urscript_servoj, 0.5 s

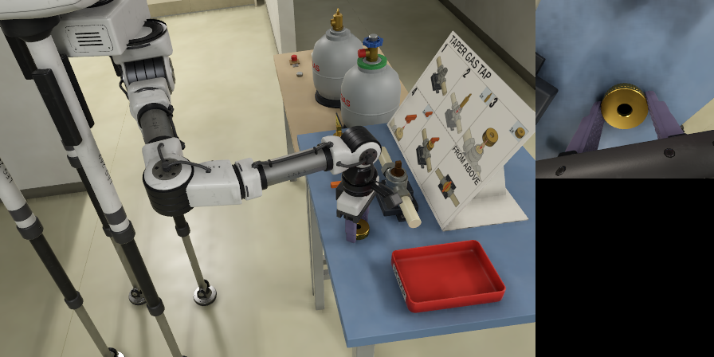R joints 73 82 -92 98 81 -90 -129, 719 -208 12, 0 0 -100, -43 -90 0, 52. Torso joints 634. Base. Camera 683 -939 784, -16 75 -64, 99 12 -10
servoj([1.2732, 1.4304, -1.5983, 1.7169, 1.4216, -1.5623, -2.2475])
rq_move(136)
set_torso([0.634])
set_base([0.000, 0.000, 0.0000])

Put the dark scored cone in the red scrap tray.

servoj([1.2734, 1.4373, -1.5895, 1.7198, 1.4294, -1.5703, -2.2462])
rq_move(108)
